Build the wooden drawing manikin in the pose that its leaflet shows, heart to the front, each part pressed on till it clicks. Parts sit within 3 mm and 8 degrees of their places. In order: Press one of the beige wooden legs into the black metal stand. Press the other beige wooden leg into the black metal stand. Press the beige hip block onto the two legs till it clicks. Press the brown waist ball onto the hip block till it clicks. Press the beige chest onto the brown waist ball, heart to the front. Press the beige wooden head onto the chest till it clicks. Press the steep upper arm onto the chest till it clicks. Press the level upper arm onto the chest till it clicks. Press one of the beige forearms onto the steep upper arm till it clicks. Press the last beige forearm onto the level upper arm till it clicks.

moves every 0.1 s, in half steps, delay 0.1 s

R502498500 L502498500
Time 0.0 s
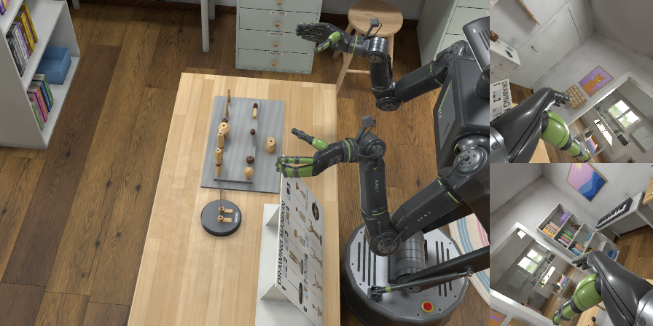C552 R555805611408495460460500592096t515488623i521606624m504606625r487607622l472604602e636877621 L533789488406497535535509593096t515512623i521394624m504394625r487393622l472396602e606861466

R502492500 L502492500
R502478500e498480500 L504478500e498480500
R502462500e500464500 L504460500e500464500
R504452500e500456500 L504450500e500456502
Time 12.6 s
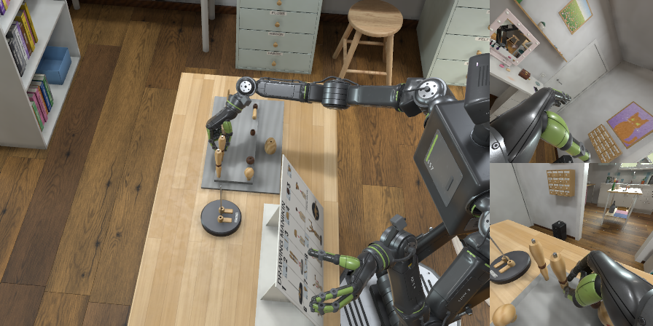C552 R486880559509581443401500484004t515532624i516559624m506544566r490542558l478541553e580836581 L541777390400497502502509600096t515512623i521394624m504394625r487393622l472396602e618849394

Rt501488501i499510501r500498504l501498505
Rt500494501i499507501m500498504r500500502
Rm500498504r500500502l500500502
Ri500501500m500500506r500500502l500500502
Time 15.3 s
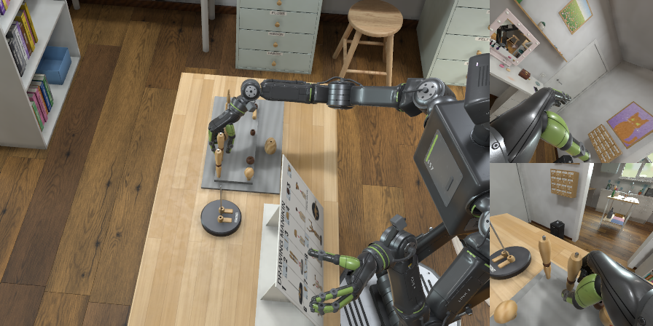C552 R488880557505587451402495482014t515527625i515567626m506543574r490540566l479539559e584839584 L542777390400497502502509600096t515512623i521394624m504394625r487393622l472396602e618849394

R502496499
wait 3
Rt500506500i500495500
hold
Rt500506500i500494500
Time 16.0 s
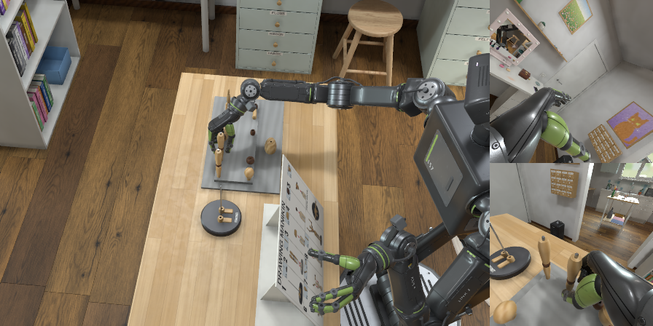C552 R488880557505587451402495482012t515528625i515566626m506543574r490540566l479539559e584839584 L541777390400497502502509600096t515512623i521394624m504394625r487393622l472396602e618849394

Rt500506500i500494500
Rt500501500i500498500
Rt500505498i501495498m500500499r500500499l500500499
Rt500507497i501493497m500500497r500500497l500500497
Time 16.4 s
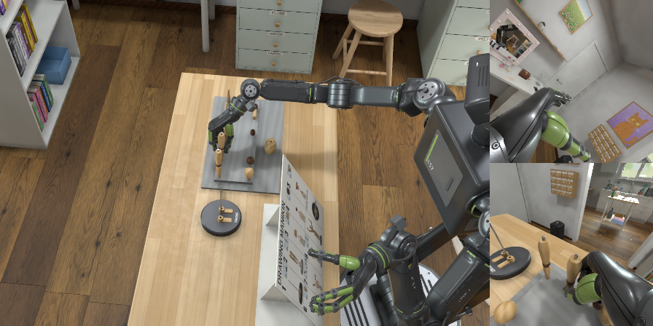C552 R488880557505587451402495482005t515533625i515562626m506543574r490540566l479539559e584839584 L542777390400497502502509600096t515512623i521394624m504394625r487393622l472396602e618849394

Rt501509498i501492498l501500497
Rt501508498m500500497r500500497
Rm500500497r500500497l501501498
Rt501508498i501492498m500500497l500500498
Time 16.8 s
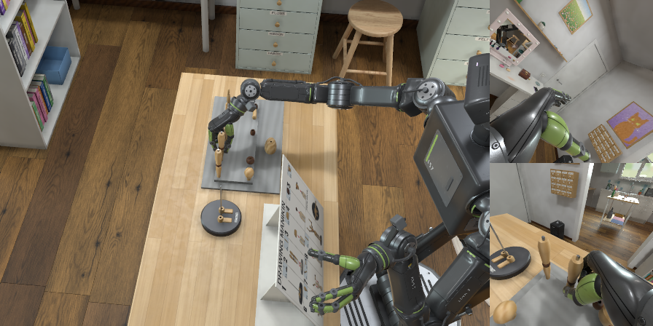C552 R488880557505587451402495482003t515534625i515560626m506543571r490540563l479539556e584839584 L541777390400497502502509600096t515512623i521394624m504394625r487393622l472396602e618849394

Rm500500497r500500497l500500498
Rm500500497r500501498l500501498
R502486499t502511497i502490497m500500497r500501498
R502464499m500500497r500501498l500501498
R504444499
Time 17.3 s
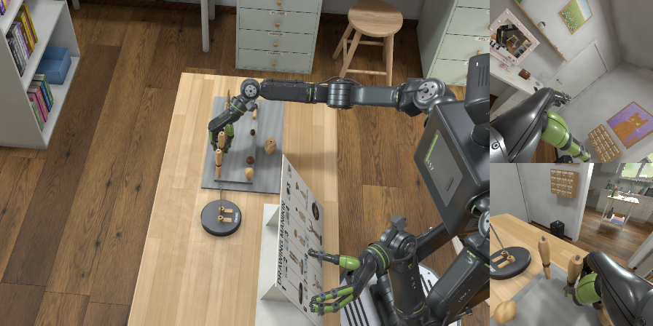C552 R488879557505587451402495482003t515534625i516560626m507544566r490541559l479541553e584839584 L541777390400497502502509600096t515512623i521394624m504394625r487393622l472396602e618849394

R504436499500496500500i501489496m500501498r500501498l500501498
R505434496500494500500
R507434489500494500500
R514438477500492500500t501511497m500501499r499501499
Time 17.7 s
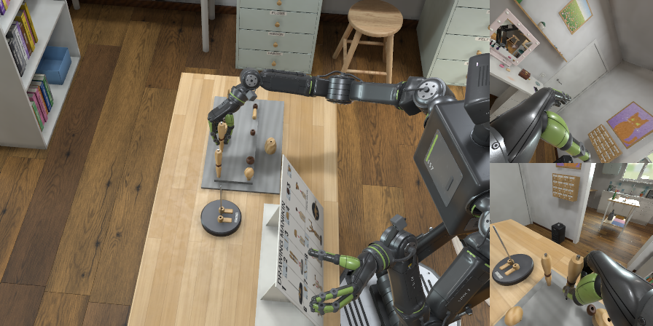C552 R488867557506587451402495480003t515534625i516560625m507545564r490542557l478542551e583835587 L542777391400497502502509600096t515512623i521394624m504394625r487393622l472396602e618849394

R524440463500490500500
R533444446500490500500
R543450430500488500500
R546458419502484499500
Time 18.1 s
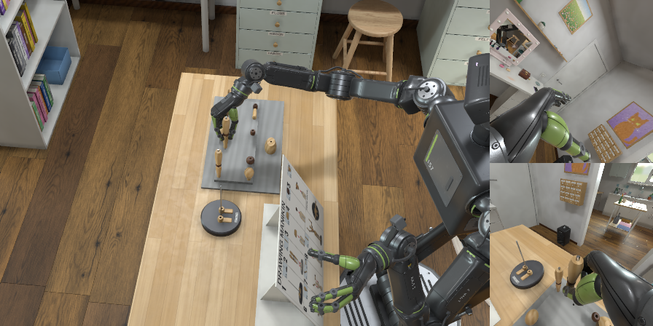C552 R492854549509587452404495473004t515534625i516560625m507546563r490542556l478542551e584833589 L541777391400497502502509600096t515512623i521394624m504394625r487393622l472396602e618849394

R542458412502484499500
R529458411500486500500e481492481
R514460418500486500500
R501462422500486500500
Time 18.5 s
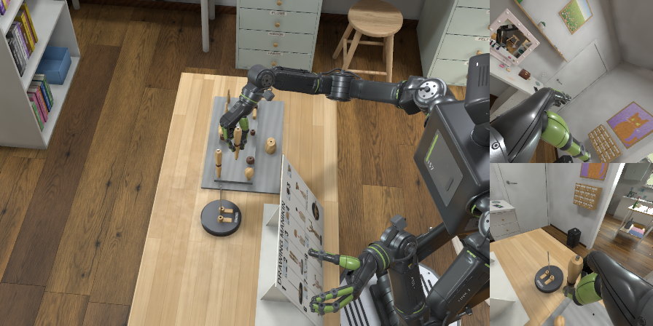C552 R501846531514588454407496463004t515534625i516560625m507546563r490542556l478542551e582833587 L542777390400497502502509600096t515512623i521394624m504394625r487393622l472396602e618849394

R489464426500488500500
R478466429500490500500
R470466432500490500500
R469468434500490500500
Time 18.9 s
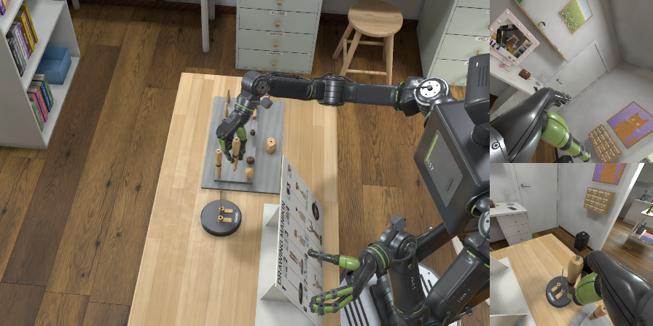C552 R499838515519588456411496454004t515534625i516560625m507546563r490542556l478542551e574828576 L541777390400497502501509600096t515512623i521394624m504394625r487393622l472396602e618849394

R467468435500492500500
R470470442501494502500
R476476451
R486484469
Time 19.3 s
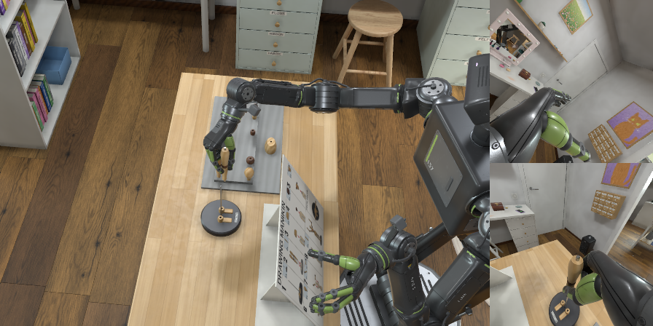C552 R491832501522588457414497448004t515534625i516560625m507546563r490542556l478542551e566819561 L541777390400497502501509600096t515512623i521394624m504394625r487393622l472396602e618849394

R496490489
hold
hold
R503498501
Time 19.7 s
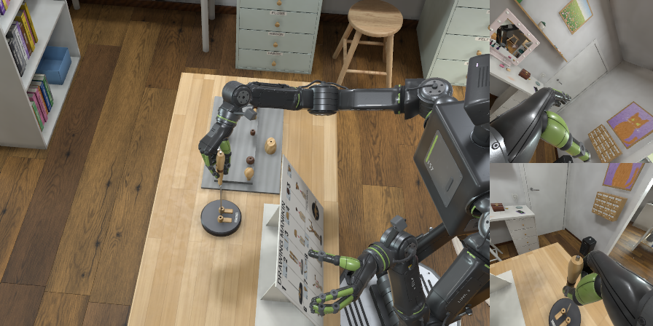C552 R489830496522588458414496448004t515534625i516560625m507546563r490542556l478542551e564816557 L542777390400497502502509600096t515512623i521394624m504394625r487393622l472396602e618849394

R502510499
R501532497
R501556497
R502574499
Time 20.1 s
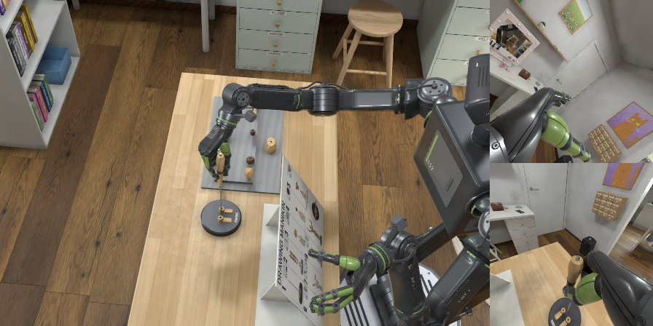C552 R489833496522588458414496448004t515534625i516560625m507546563r490542556l478542551e565818557 L542777390400497502502509600096t515512623i521394624m504394625r487393622l472396602e618849394

R503584501
R503586501501500502500
R504588501
R504588501
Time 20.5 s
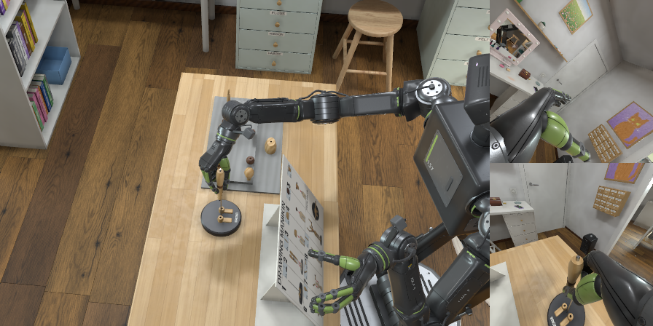C552 R489851496521588458414496448004t515534625i516560625m507546563r490542556l478542551e567827556 L542777390400497502502509600096t515512623i521394624m504394625r487393622l472396602e618849394

R503576501
R503558501
R503534501
R504514501
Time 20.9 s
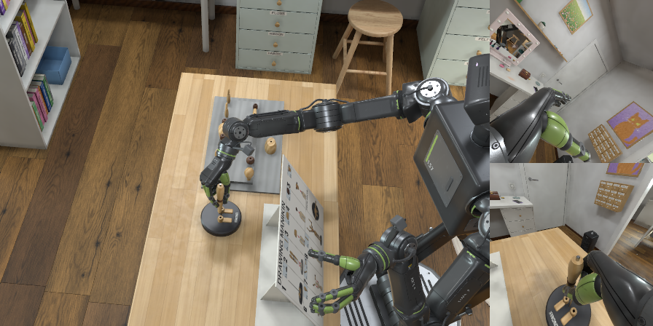C552 R489868496521588458414496448004t515534625i516560625m507546563r490542556l478542551e570834555 L542777390400497502502509600096t515512623i521394624m504394625r487393622l472396602e618849394

hold
hold
hold
hold
R503500501498500501500t501514495i502489496r500501500
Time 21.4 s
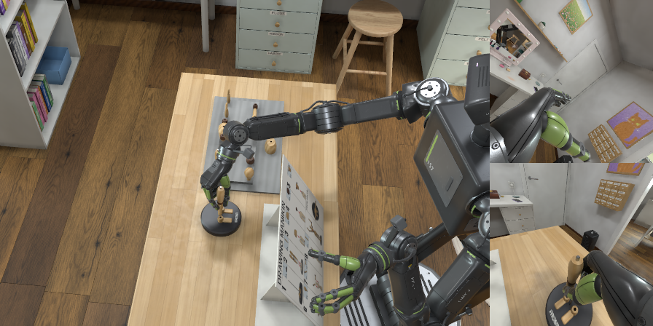C552 R489871496521588458414496448004t515534625i516560625m507546563r490542556l478542551e570835554 L542777390400497502502509600096t515512623i521394624m504394625r487393622l472396602e618849394

R503502501t501516495i502487496
R504506501
R504506501i503485495
R503508501t502514495
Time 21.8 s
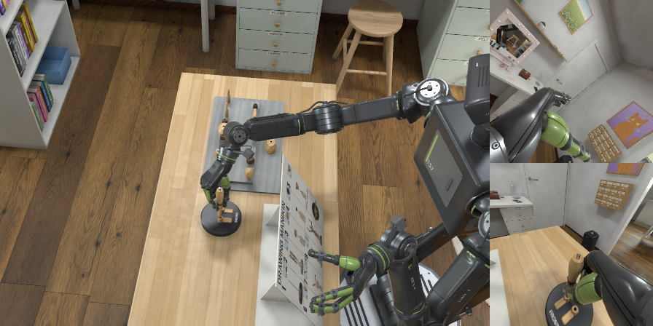C552 R489872496521588457414495449003t515535624i515561626m507545563r490543556l478542551e570835554 L542777390400497502502509600096t515512623i521394624m504394625r487393622l472396602e618849394

R502506499
R502506499
R503506501
hold
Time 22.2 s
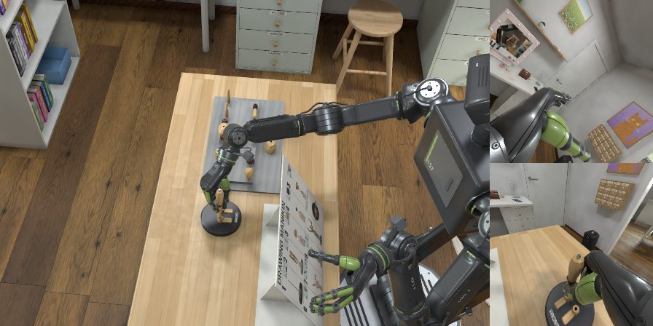C552 R489873496521588457414495448003t515535624i517560626m507545563r490543556l478542551e570835554 L542777390400497502502509600096t515512623i521394624m504394625r487393622l472396602e618849394

R505504503
hold
hold
R503498501
R503492501
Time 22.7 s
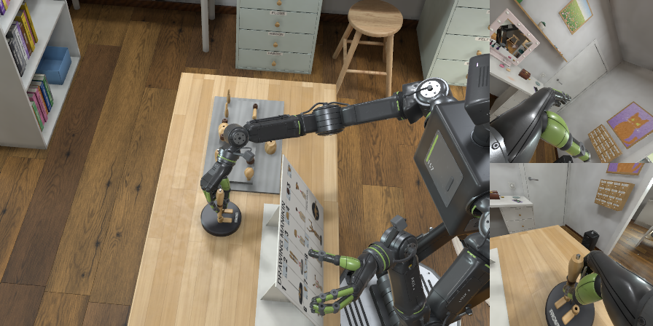C552 R489874496521588457414495449003t515535624i517560626m507545563r490543556l478542551e570836554 L542777390400497502502509600096t515512623i521394624m504394625r487393622l472396602e618849394

R503488501
R503486501t503512496i501487495
R505488503t501506498
Rt500503499i500497499
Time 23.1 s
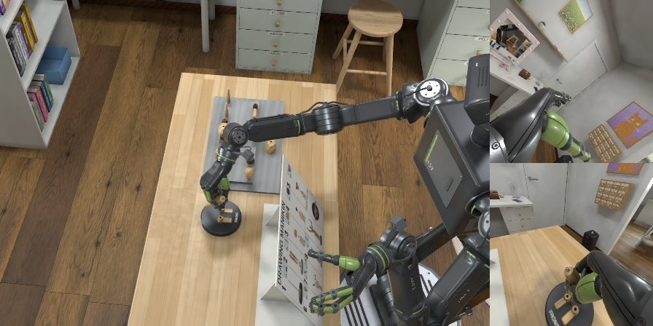C552 R489872496521588457414495449000t516542622i518552623m507546563r490543556l478542551e570835554 L541777390400497502502509600096t515512623i521394624m504394625r487393622l472396602e618849394

Ri500497499
R502498499
hold
hold
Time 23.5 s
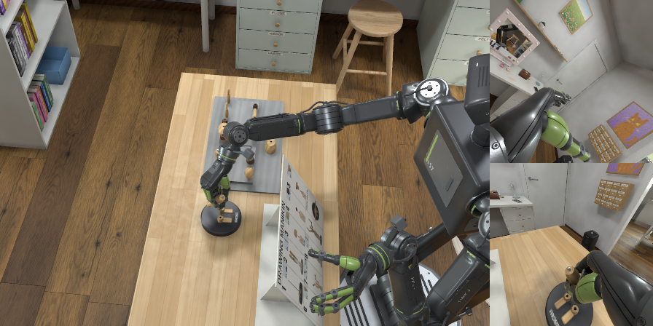C552 R489872496521588457414495449000t515541622i517553623m507546563r490543556l478542551e570835554 L542777390400497502502509600096t515512623i521394624m504394625r487393622l472396602e618849394

hold
hold
R505498503
hold
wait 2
